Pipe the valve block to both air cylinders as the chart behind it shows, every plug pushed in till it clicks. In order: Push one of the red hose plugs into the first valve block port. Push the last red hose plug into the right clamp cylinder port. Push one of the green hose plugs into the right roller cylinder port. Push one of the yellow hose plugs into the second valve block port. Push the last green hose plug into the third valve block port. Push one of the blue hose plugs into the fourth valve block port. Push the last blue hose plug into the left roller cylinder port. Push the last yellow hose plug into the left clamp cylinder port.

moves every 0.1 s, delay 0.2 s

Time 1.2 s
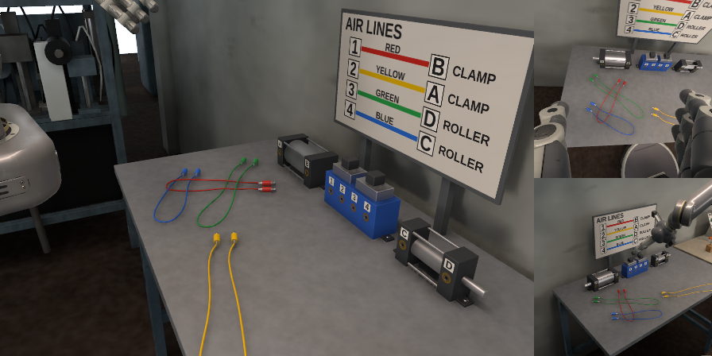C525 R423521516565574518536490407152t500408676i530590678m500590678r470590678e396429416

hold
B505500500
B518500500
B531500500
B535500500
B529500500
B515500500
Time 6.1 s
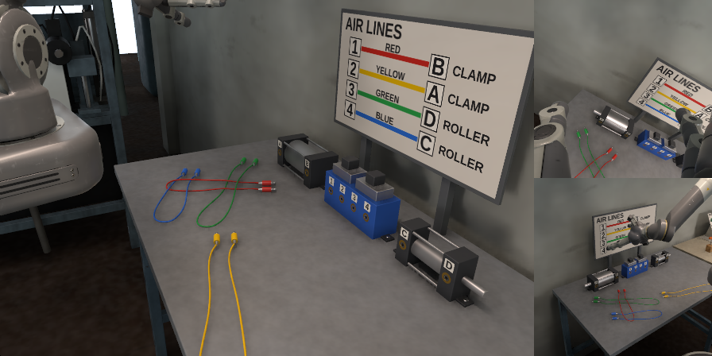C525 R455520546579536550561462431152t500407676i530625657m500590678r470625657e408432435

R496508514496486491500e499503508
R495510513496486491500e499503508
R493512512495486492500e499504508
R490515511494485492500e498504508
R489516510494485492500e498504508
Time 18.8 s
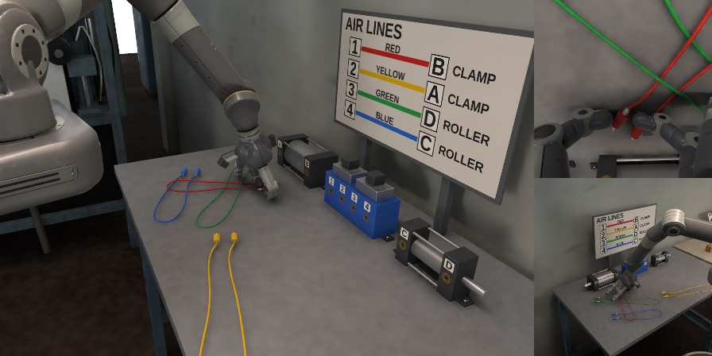C525 R495638528521596516457494590024t500475658i530621660m500522660r470625657e423495491

R500500500t500503501m500495500
Rt500503500m500495500
Rt500504500m500495500
Rt500504500m500498500
Rt500502498i500503497m500495497r500499501
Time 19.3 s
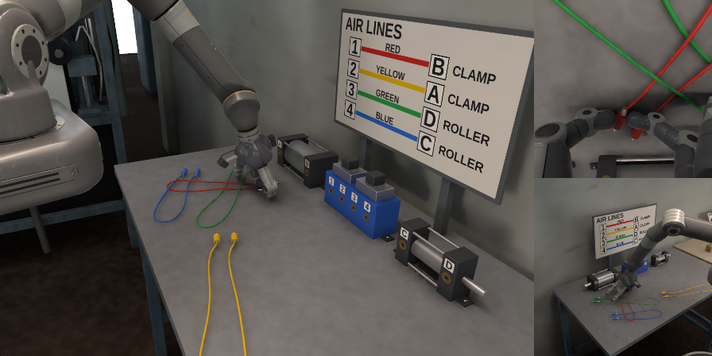C525 R495638528521596516457494590013t500479658i530621661m500515661r470625657e423495491

Rt500506496i500500499m500488493r500494505
R500500500t500510493i500496503m500482488r500493506
Ri500494505m500483490r500492506
Rt500512494i500493505m500482490r500492506
Ri500493505r500492506
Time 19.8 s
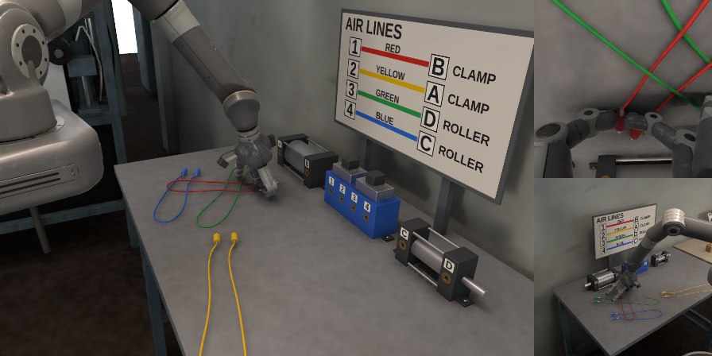C525 R494637529521596516457494590007t500481657i530617664m500512659r470619661e423495491

Rr500492505
Ri500492506r500492505
Rr500492505
Ri500508494r500508495
Rt500512493r500511492
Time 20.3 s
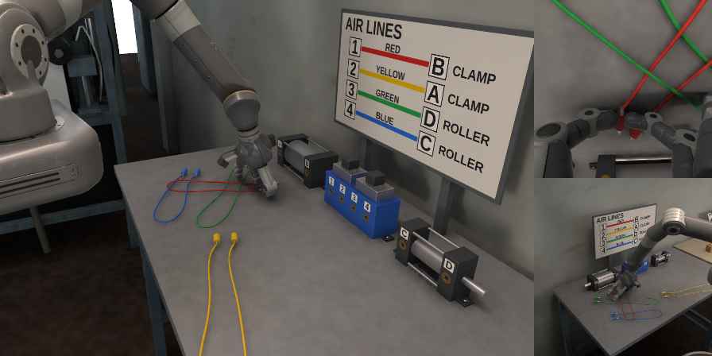C525 R494637529520596517457493590007t500482658i530615665m500512659r470607669e423494491

Ri500507494r500511492
Ri500506494r500511492
R500500500500500500500i500506494r500507495
Ri500505495r500507494
Ri500505496
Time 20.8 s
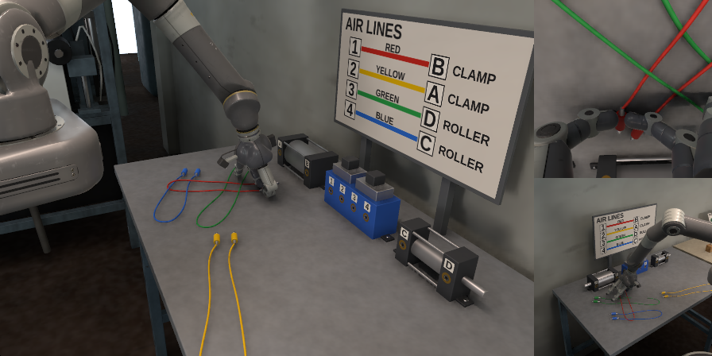C525 R495637528521596516457494590007t500482658i530620661m500512659r470621660e423495491

hold
hold
hold
R500494500
R501487498501500501500
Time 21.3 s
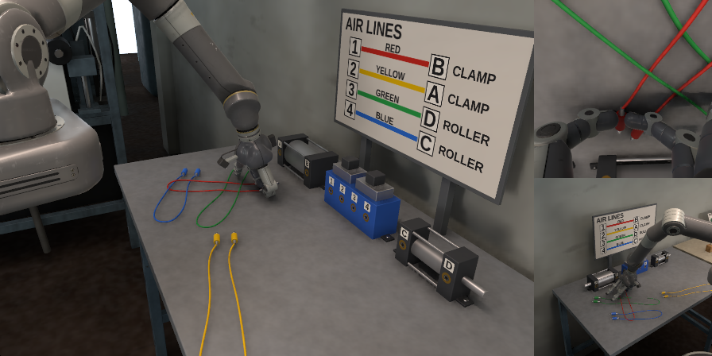C525 R495637528521596517457494590007t500482658i530623659m500512659r470622659e423494491

R505480493505500502500
R509478486509500504500
R514482480511499506500
R516487476512498507500
R518491474513498507500
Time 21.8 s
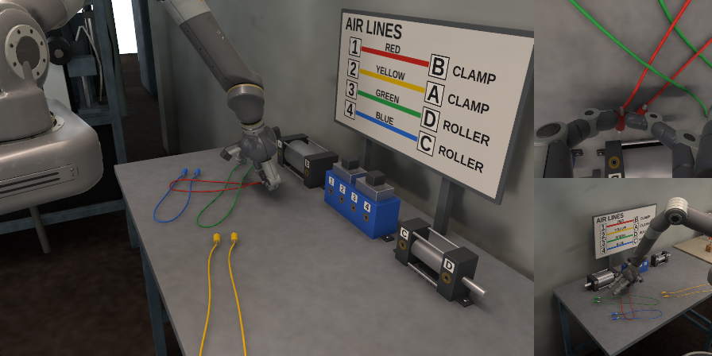C525 R497629525517595525457484589007t500482658i530623658m500512659r470622659e431484485

R519494472515498508500
R521496471516498508500
R524497471517499508500e548508468
R524500472516499508500
R525502474514498507500
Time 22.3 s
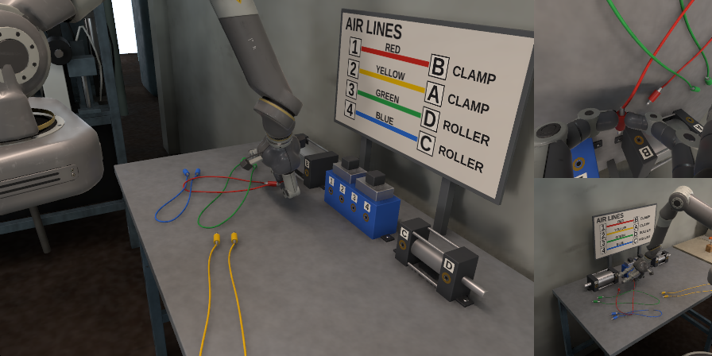C525 R507625511504587550458456580007t500482658i530623658m500512659r470622659e458477468

R524505480511498506500
R522508488508499505500
R518508497505500503500
R512506502
R507504502
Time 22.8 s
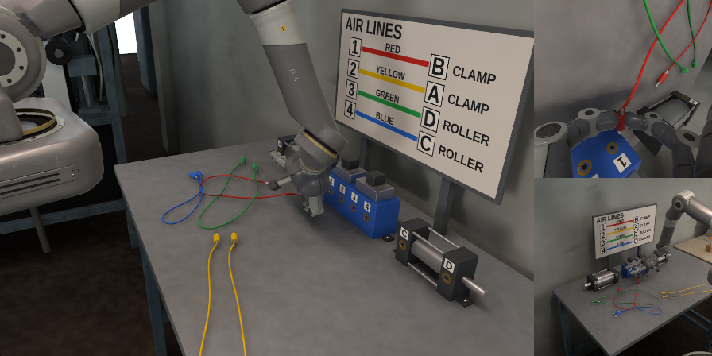C525 R520627501493575566463436568007t500482658i530623658m500512659r470622659e479486453

hold
hold
hold
R505499501500499500500
R509498502500498501500
R511498502500497501500
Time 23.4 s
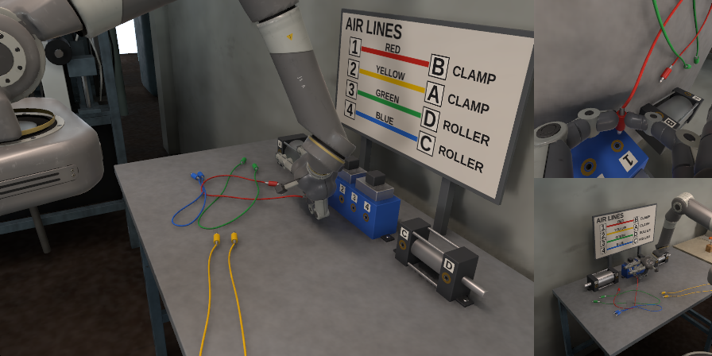C525 R522628502493574567463436567007t500482658i530623658m500512659r470622659e481490452

R511499502499497501500
R510500502499497501500
R508500503500497501500
R508500504
R507499504
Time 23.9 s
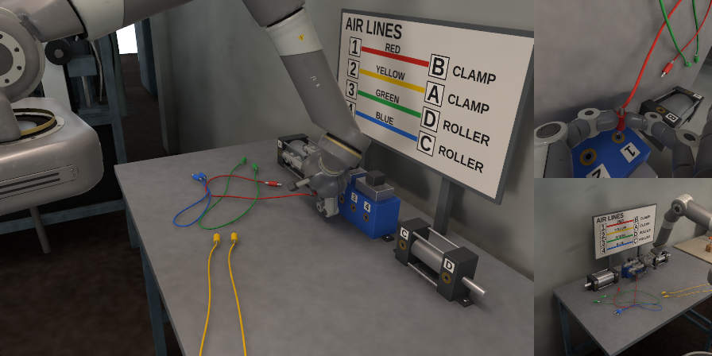C525 R528627503489574566461436566007t500482658i530623658m500512659r470622659e483493452

R506499503
R507500503
R508499503
R508498503
R508498503
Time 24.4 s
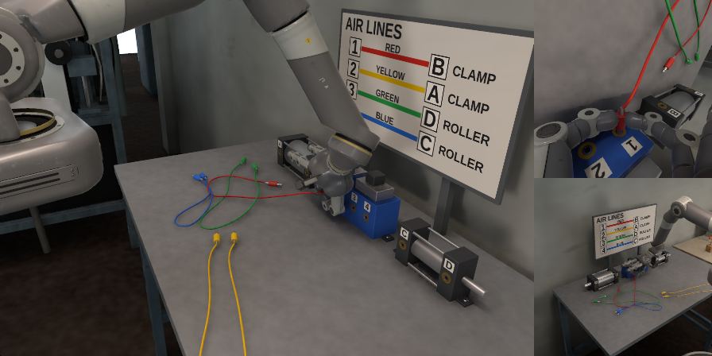C525 R531628505487574566460435565007t500482658i530623658m500512660r470622659e484496451

R510498504
hold
hold
R503498501
R499499499
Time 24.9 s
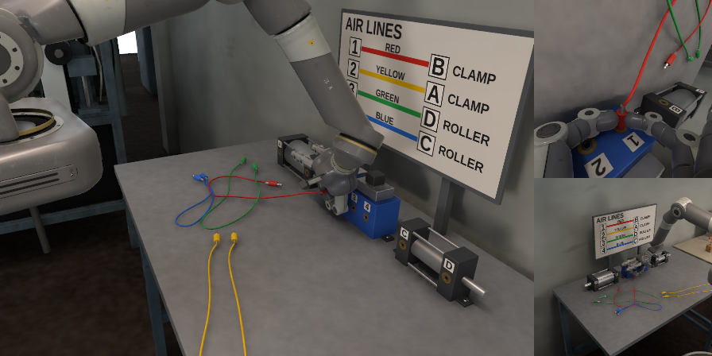C525 R533628506487574566461435565007t500482658i530623658m500512660r470622659e484497451

R498499499
R497499498
R497499498
hold
hold
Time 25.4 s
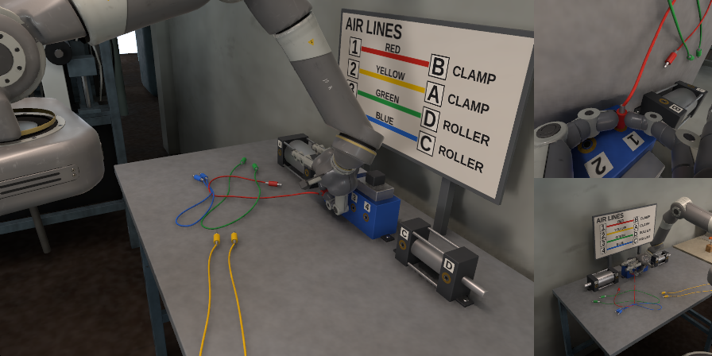C525 R533627506487574566460435565007t500482658i530623658m500512660r470622659e484496451

R501499501
R504498503
R505498504
R505498505
R504497505
hold
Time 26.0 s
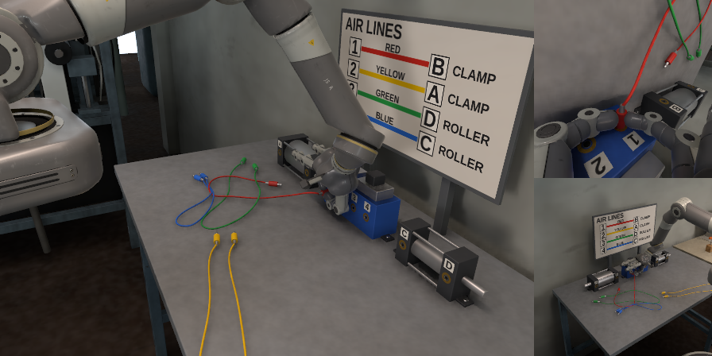C525 R534628506487574566461435565007t500482658i530623658m500512660r470622659e484497451

R503497505
R504497506
R504497506
R505497506
R506497505
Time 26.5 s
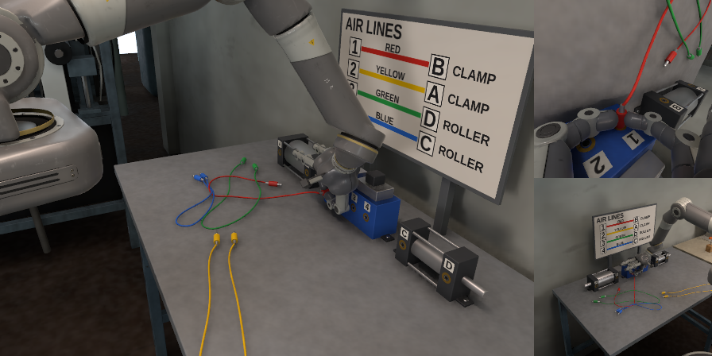C525 R534627506487574566461435566007t500481658i530623658m500511660r470622659e484497452

R506498504
R504498502
R501498501
R500499500
R499499499
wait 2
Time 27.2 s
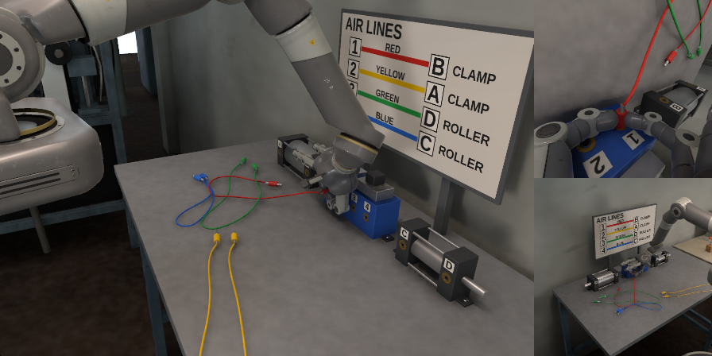C525 R534627506487574566461435565007t500481658i530623658m500511660r470622659e484497451

R501499501t500506497i500501499m500491495r500502498
R503499501t500499500i500501500m500499500r500501500
R503499502t500498500m500501500
R504499502t500497500m500503500r500501499
R501500501t500496500m500504500r500499501
R499500500t500492501m500510500r500501500
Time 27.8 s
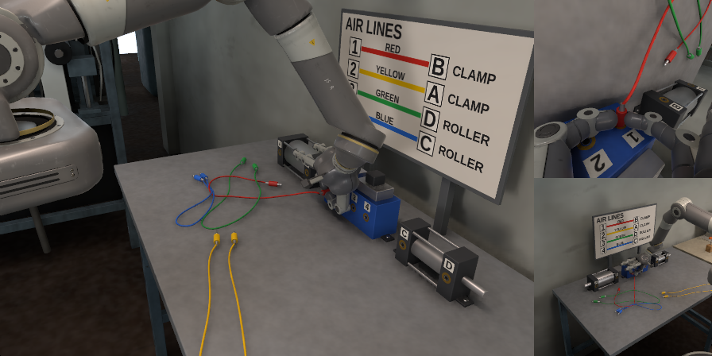C525 R535627507487574566460435565008t500480658i530623659m500512660r470621660e485497451

R498498497t500482500m500517500r500501499
R495495493499500500500t500477505i500502498m500522505r500502498
R490491488497501499500t500481507r500502498
R485487488495502498500t500494503r500504496
R478487491492503498500i500503497
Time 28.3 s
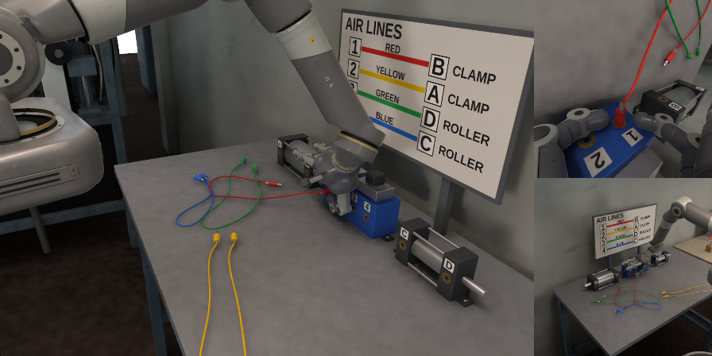C525 R534626505488575566461436566040t500466659i530622659m500529661r470621660e484495451

R471487496489504497500t500504499e465468523
R468489503486505496500r500503497
R467491510484505495500t500501500i500504496
R468493515484506494500
R471494518484506493500r500503497
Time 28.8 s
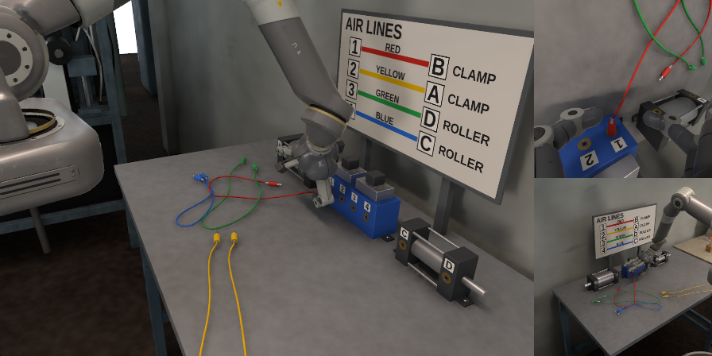C525 R521620501496585553462450578055t500460663i530622660m500538665r470621660e469479460

R474496522484506493500
R477497526485507493500
R482499529486507493500r500503497
R486500531487506493500
R490502532488505493500r500503497
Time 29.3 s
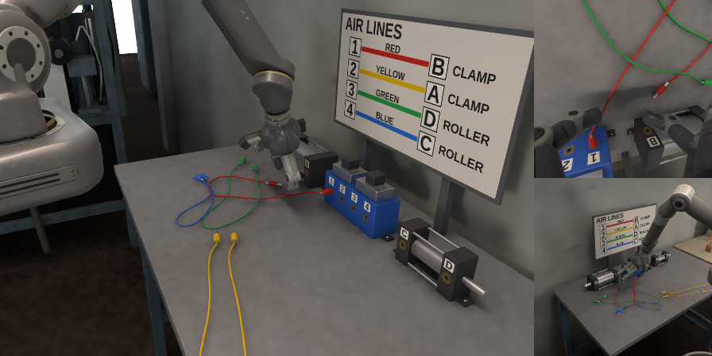C525 R506617511512596527468478592054t500460663i530622660m500538665r470619662e440473476

R495505534489505493500r500503497
R501509529491504495500r500503497
R504513521494502496500
R505513511r500505496
R503511504r500506495
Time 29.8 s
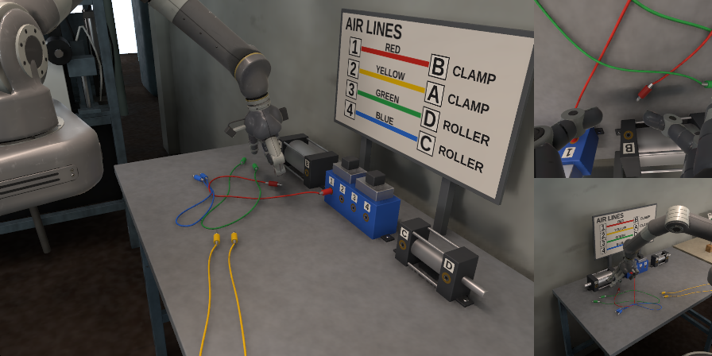C525 R502619527524597505476501597055t500460663i530622660m500538665r470616664e416491491

R501507501
Rr500505496
Rr500505496
Rr500505496
Rt500499501m500502502r500503497
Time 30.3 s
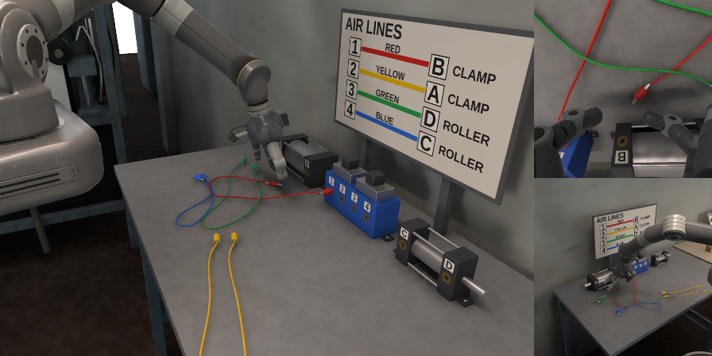C525 R504624530526597502477504597055t500460663i530622660m500538665r470619662e415498493

R498500504502500501500t500492512m500509513
R493501510504500501500t500491512
R491501513506500501500m500506509
R490502513507500501500
R490501513507500502500
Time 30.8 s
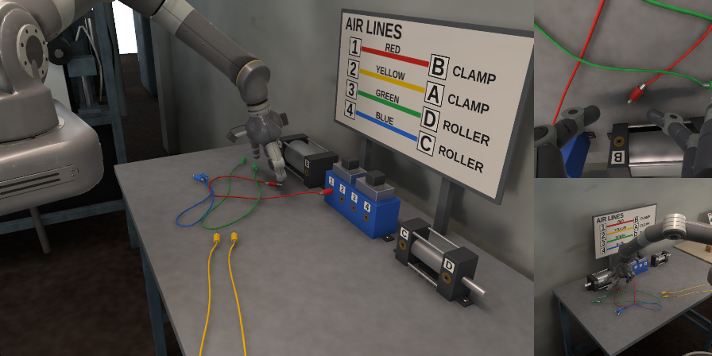C525 R503624532525597505477501597070t500453672i530622660m500546676r470624658e416497493

R491501513506500502500t500501500
R491502513506500502500t500500501
R490502514506500502500t500499500
R493504509505500501500t500499500
R497509503
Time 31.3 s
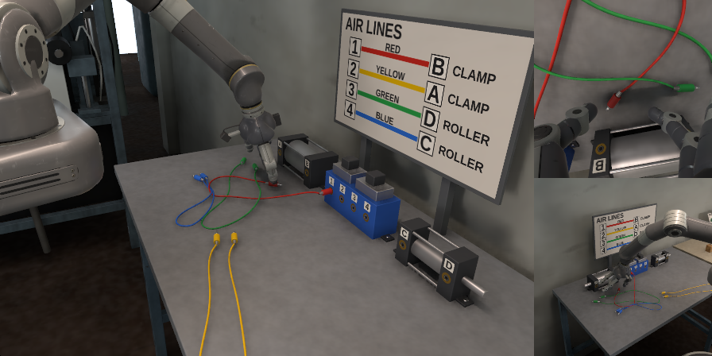C525 R497625540522596517477488597074t500450676i530622660m500548678r470624657e417494491

R500510500
R500509500
R501505504t500501500
R503502509
R505501516
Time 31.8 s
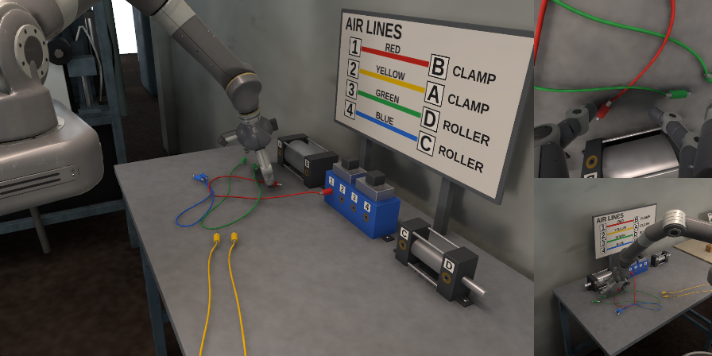C525 R495629543521595521478484596075t500449676i530622660m500548678r470624657e419495492

R506501522
R506500521
R505499516
R503499509
hold
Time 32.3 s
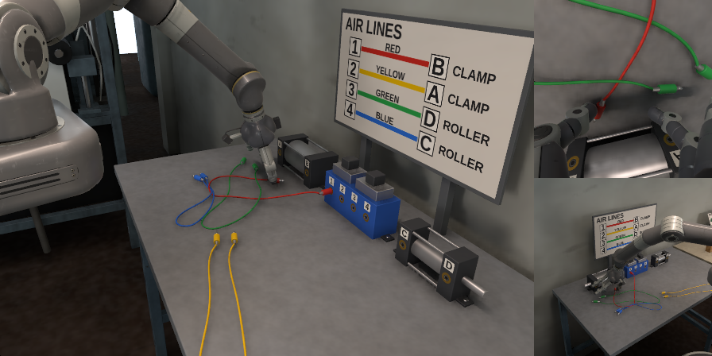C525 R498630552521596521478484596075t500450676i530622660m500548678r470624657e420502493

hold
R503501495t500502500i500503497m500498499
R506502489500499500500t500508491m500490486
R507502487499498499500t500512485m500488483
R507503488498497499500t500512483m500489485
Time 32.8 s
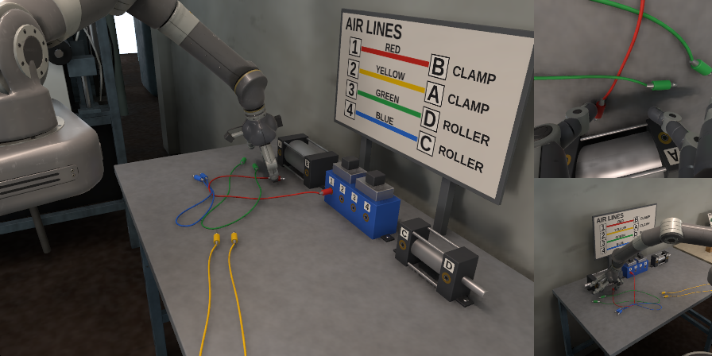C525 R499630553521595521478484596074t500450676i530622660m500547678r470624657e421504494

R505506491498495499500t500510488m500490493
R503508494498494499500m500489498
R501509496497493499500t500504498m500494499
R501509498496493499500t500502501m500495500
R501509499497493499500t500504502m500498500
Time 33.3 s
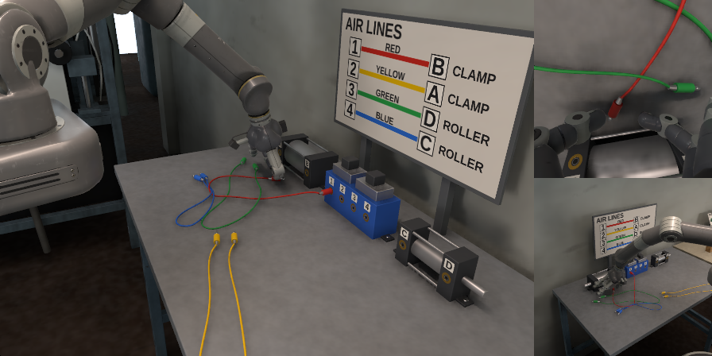C525 R502633548521596520470487595038t500467657i530621660m500529660r470624657e423503493

R500508499498494499500t500499501m500497499
R500505500498496499500t500500499i500502498m500495498r500498502
R500503500499498499500t500503500i500504497m500499500r500501500
R500502500500499500500t500503500i500503497m500498500r500499500
Rt500505499i500500499m500496498r500496503
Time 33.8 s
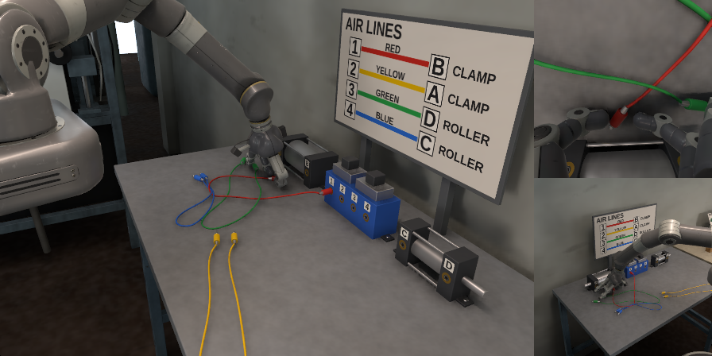C525 R502637547521596517459493591030t500469657i530621661m500523659r470624657e424508494

Rt500503501i500502498m500502501r500501499
Rm500503501
Rt500503501m500498501r500507494
Rt500505501m500496501
hold
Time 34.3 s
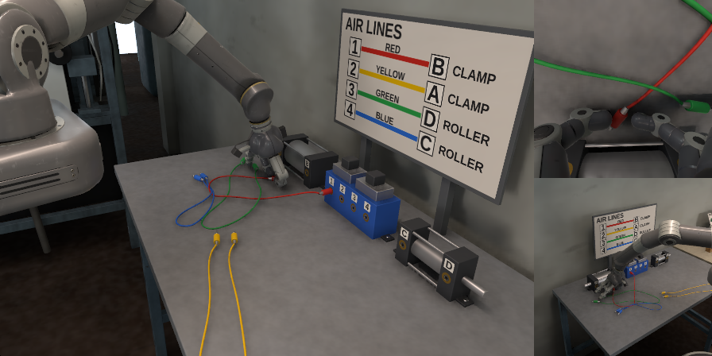C525 R502638547521596517458493590025t500474657i530624657m500522660r470621661e424508494

R500500500t500504500m500495500r500501499
Rt500504500m500495500
Rm500495500
Rt500504500m500495500
Rt500501499i500499501m500496498r500499500
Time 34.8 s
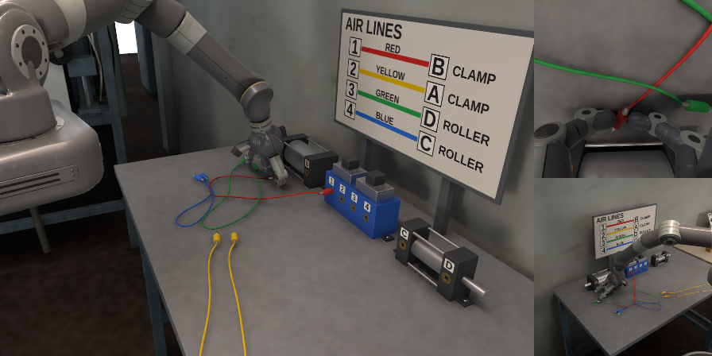C525 R502637547521596517458493590014t500479658i530625657m500516660r470624657e424508494

Rt500505496i500494505m500490493r500496503
R500501500t500509494i500493506m500483489r500493506
Rt500511494i500492506m500484490r500492506
Rt500512494i500492506m500483491r500492506
Rt500509496i500492506m500488495r500492506
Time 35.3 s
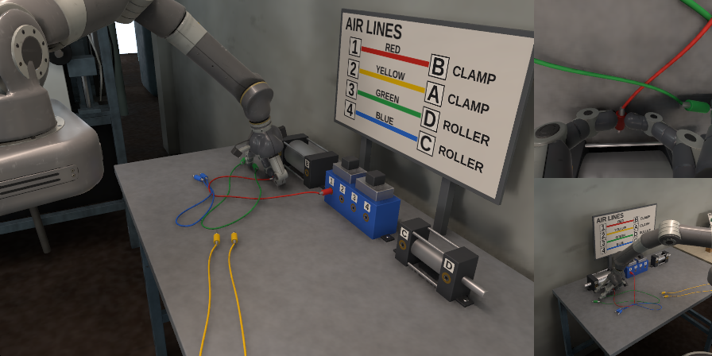C525 R502638547521596517458493590008t500481657i530620661m500512658r470621660e424508494

Rt500508496i500492505m500489495r500492505
Rt500509495i500492505m500487493r500492505
Rt500510494i500492505m500485492r500492505
Rt500511494i500492505m500484491r500492505
Rt500512493i500492505m500483490r500492505
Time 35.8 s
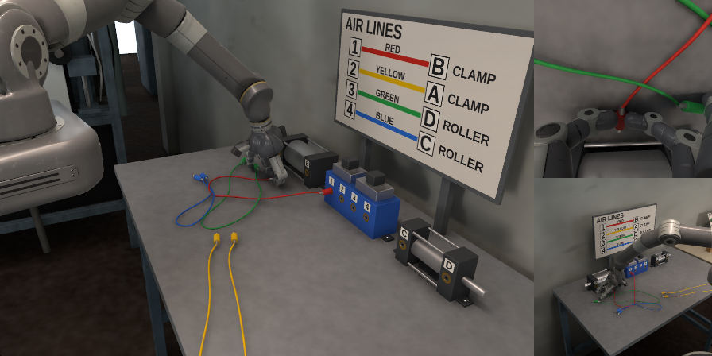C525 R502637547520596517458493590007t500481658i530614665m500512659r470608669e425507494

Rt500513493i500492505m500481490r500492504
Ri500508494r500510494
Ri500511492r500512493
Ri500511492m500481489r500512493
Ri500510491r500511492
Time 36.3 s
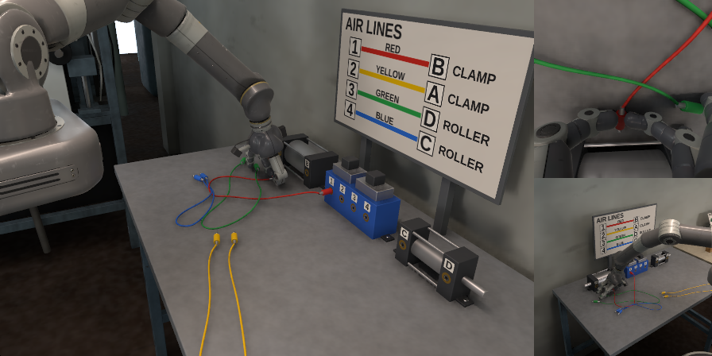C525 R502637547520596518458492590007t500482658i530613666m500512660r470600674e425507493

Ri500505495r500511492
Ri500502497r500511492
Rr500509492
Rr500506495
hold
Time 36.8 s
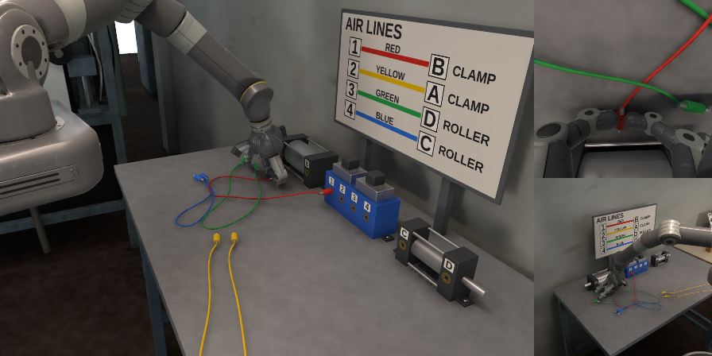C525 R502637547521596517458493590007t500482658i530626655m500512660r470620661e424507494

hold
R500496499
R501490498502499501500
R502485496506499503500
R503484492508499505500
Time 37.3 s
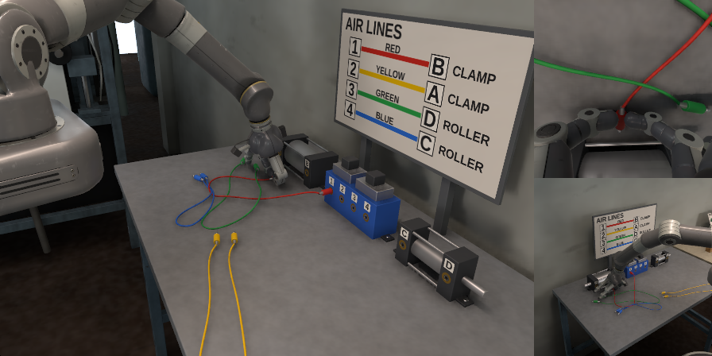C525 R502637547521596517458493591007t500482658i530624656m500512660r470626656e424507494

R503486487511498507500
R504488484513498509500
R506490482514498509500
R506492481515497509500
R506494481515497509500
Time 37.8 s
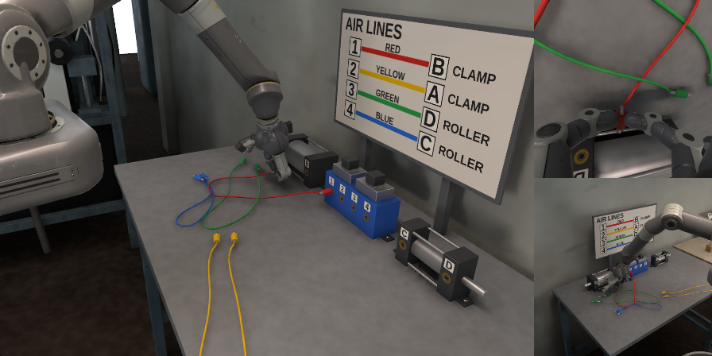C525 R503629542511594533457474587006t500482658i530624656m500512660r470626656e439491485

R508495481515498509500
R509497482513498508500
R510498484512498507500
R510502489510498506500
R511504494507498505500
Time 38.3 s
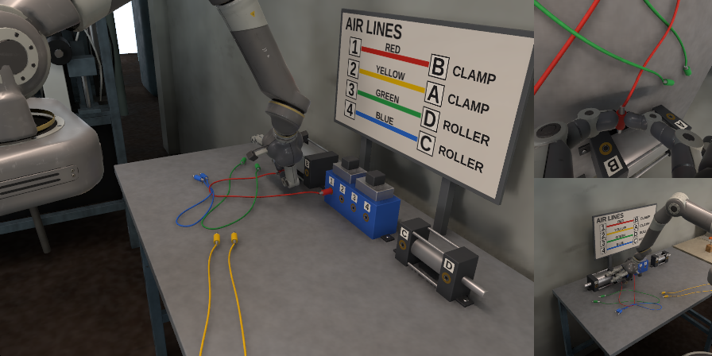C525 R507626533496582557460447574006t500482658i530624656m500511660r470626656e463485469

R510504498504499503500
R508504501
hold
R501501500
hold
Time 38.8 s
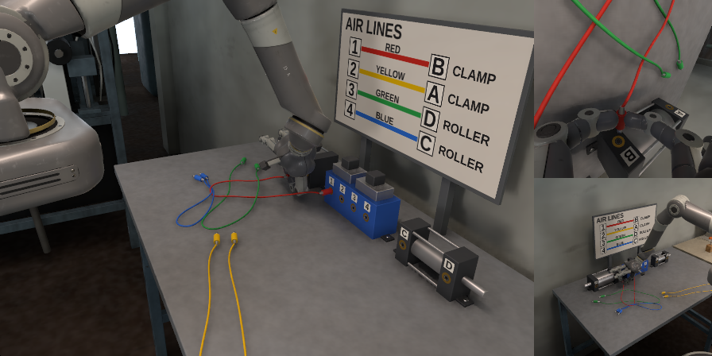C525 R512627530489575565462436567006t500482658i530624656m500511660r470626656e473491463

hold
hold
hold
R502500502
R505500504
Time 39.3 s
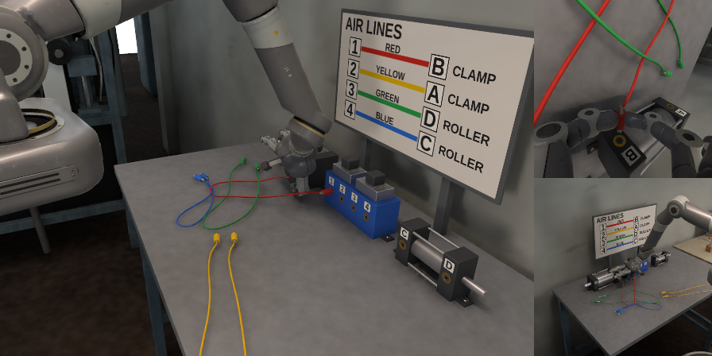C525 R512628530489575565462436567006t500482658i530624656m500511660r470626656e473492462

R506500504500500499500
R505499504
R505499504
R506499503
R507500503
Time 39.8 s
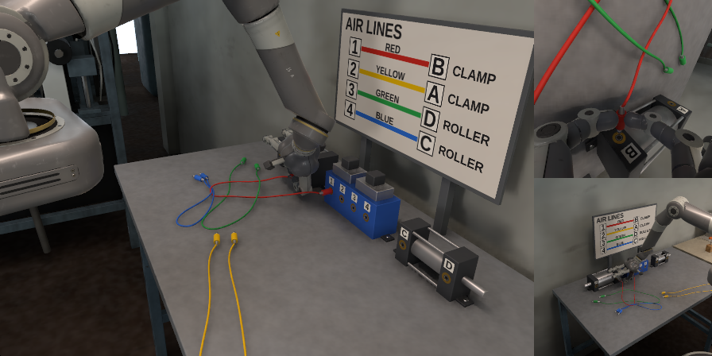C525 R514628532489575565462436567006t500482658i530624656m500511660r470626656e474493463

R507500503
R506500503
R506500502
R508499503
R509499504
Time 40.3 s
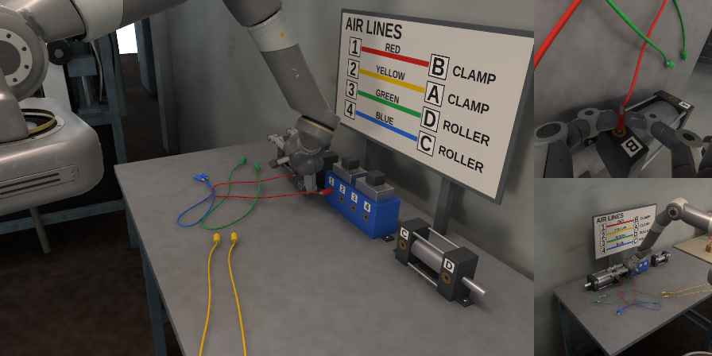C525 R518628533489575565462436567006t500482658i530624656m500511660r470626656e474495463

R509498504501500499500
R511498504
R510498504
hold
R504498502
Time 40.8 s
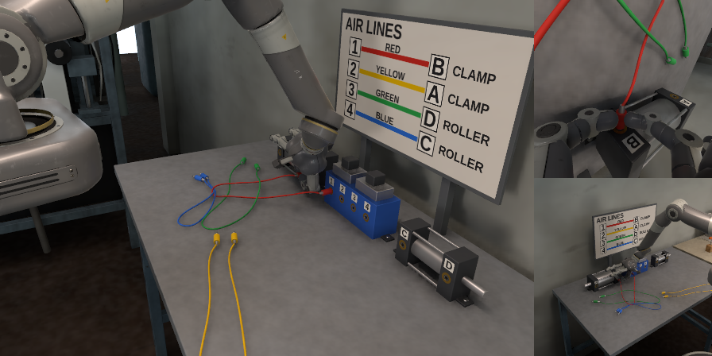C525 R520628534489575565462436567006t500482658i530624656m500511660r470626656e475497463

R501499501
R499499500
R498499499
hold
hold
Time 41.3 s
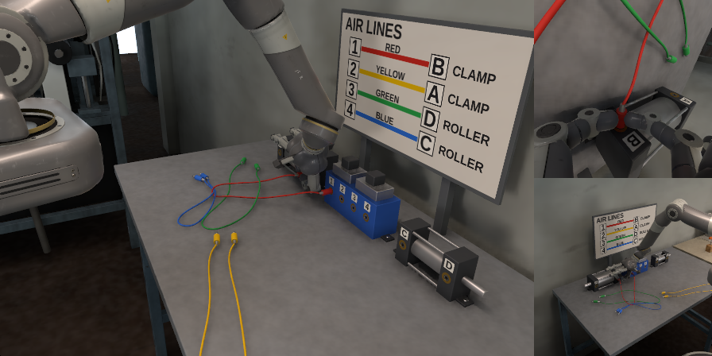C525 R520628534490575566462436567006t500482658i530624656m500512660r470626656e475496463

R502499501
R504498502
R506497502
R506497502
R506497502
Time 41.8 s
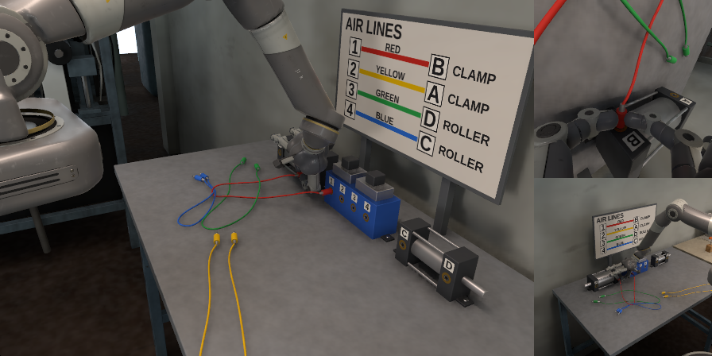C525 R520628534489575566462436567006t500482658i530624656m500511660r470626656e475497463

R506496502
R507496502
R507496502
R507497502
R507497503
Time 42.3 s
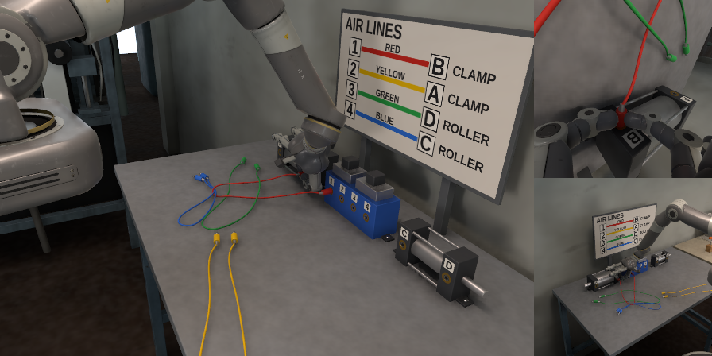C525 R521627535489575565462436567007t500481658i530624656m500511660r470626656e475497463

hold
R507498503
R504499502
R502499501
R500499500
R499499500
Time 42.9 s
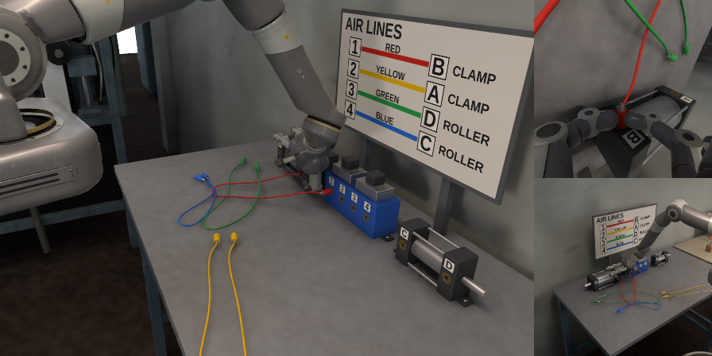C525 R521627535489575566462436567007t500481658i530624656m500511660r470626656e475497463

hold
hold
R501500501t500507497i500500501m500490495
R503500501t500501500i500500501m500499500
R504499502500500500500t500498500i500499501m500501500
